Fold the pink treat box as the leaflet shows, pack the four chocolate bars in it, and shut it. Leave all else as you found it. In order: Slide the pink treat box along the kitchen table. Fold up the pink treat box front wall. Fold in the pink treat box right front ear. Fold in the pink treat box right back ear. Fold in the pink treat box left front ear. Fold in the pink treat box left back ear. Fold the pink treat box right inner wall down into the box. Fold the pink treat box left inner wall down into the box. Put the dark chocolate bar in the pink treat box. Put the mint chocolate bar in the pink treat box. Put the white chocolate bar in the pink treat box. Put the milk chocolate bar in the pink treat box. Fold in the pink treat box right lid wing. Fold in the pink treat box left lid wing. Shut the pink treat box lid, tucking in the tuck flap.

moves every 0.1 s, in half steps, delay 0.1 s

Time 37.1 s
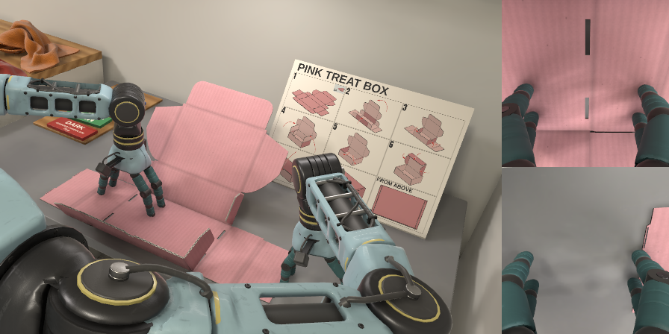C533 R549654393520598491412522542110t519434631i519561634m481561633r481434631e547594323 L452657448500600501410500543111t519566631i519434631m481434631r481566631e379595425

R492484504i500511495m500511496
R491478506i500512494m500512495
R488472506i500513494
R488470506i500513494m500513494
R490470507i500514494m500514494
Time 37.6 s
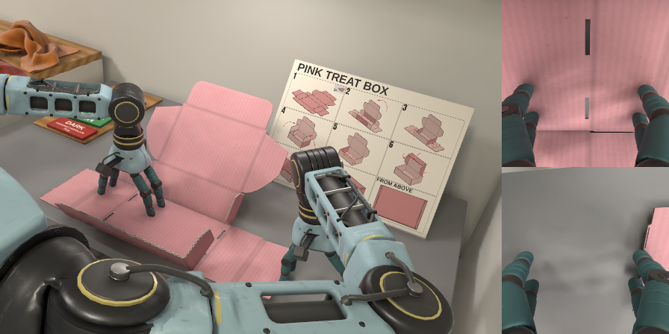C533 R548650394521597490412523542111t519434631i519562633m481562633r481434631e547593324 L452657448500600501410500543111t519566631i519434631m481434631r481566631e379595425

R498476503i500515493m500515493
R510484497i500515493m500515493
R514492495i500515493m500514493 Lm500502501
R511496496 Lt500496502
Ri500509495m500509495
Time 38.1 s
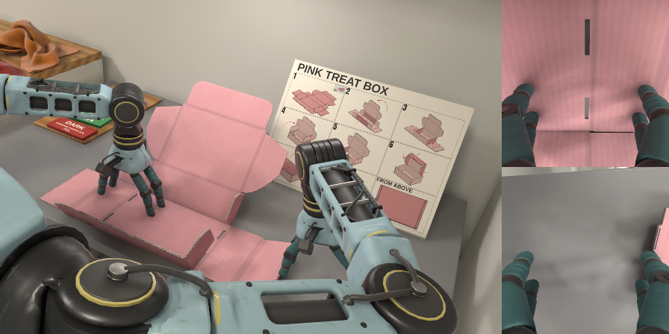C533 R550647393521597490412523541112t519434631i519571629m481571629r481434631e547592323 L452657448500600501410500543111t519566631i519434631m481434631r481566631e379595425

Ri500506497m500506497 Li500506502
Ri500504498m500504498
Ri500502499m500502499
Ri500501499m500501499
Ri500500499m500499500
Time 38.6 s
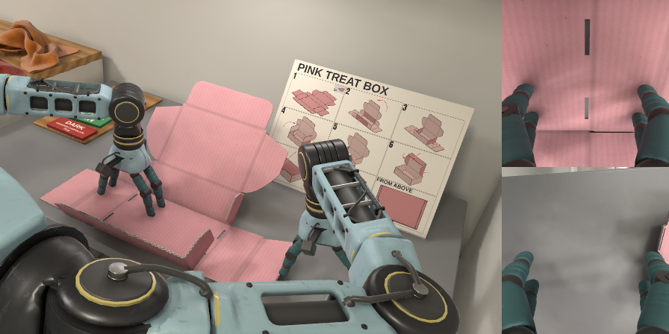C533 R550647393521597490412523542112t519434631i519572629m481572628r481434631e547592322 L452657448500600501410500543111t519566631i519434631m481434631r481566631e379595425

R499514502i500499500m500499500
R501532498i500499501m500498501
R501544498i500496502m500496502
R497544500i500495503m500495503
R493534502m500496502
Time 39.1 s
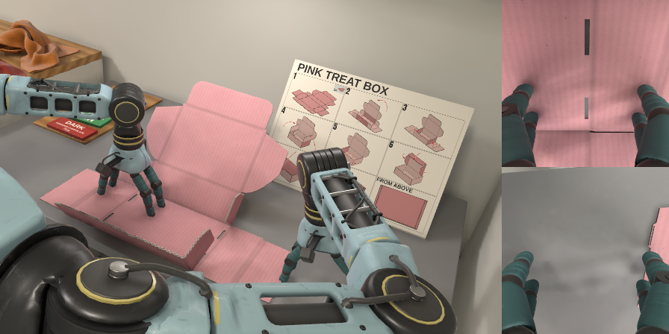C533 R551652392520597490412523542112t519434631i519569630m481568630r481434631e547594322 L452657448500600501410500543111t519566631i519434631m481434631r481566631e379595425

R491522506 Li500506503
R488512506
R482510507
R482510507
Rm500503499
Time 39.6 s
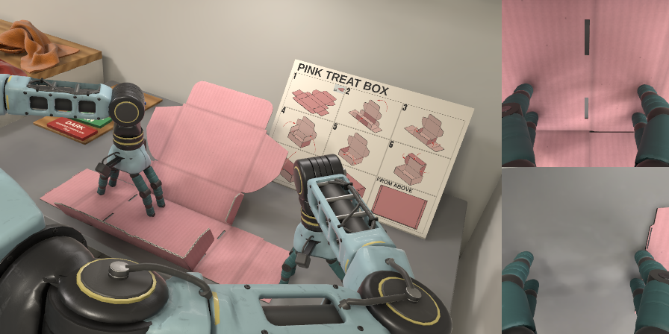C533 R549654393519598491412521542111t519434631i519561633m481561633r481434631e547595323 L452657448500600501410500543111t519566631i519434631m481434631r481566631e379595425

R490508503i500506498m500506498
R493502502i500508497m500508498
R493498502i500510496m500510497 Li500506502
R493494502i500511495m500511496
R492490504i500512495m500512495
R491482506i500513495m500513495 Lt499496501
